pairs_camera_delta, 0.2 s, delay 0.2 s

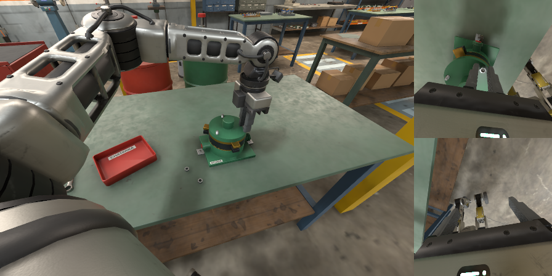R 347 119 174, 0 73 68, 83 38 -41, 110. L 115 -39 501, 0 73 68, 30 65 -70, 20. Base. Head 34 43. Camera 1273, 0 -73 -68

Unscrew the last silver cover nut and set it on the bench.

R: position x=+0 y=+0 z=+0 | L: position x=+0 y=+0 z=+0 rotation rx=+0.0 ry=+39.3 rz=+36.6 | base forward=+0 left=+0 turn_left=+0.0
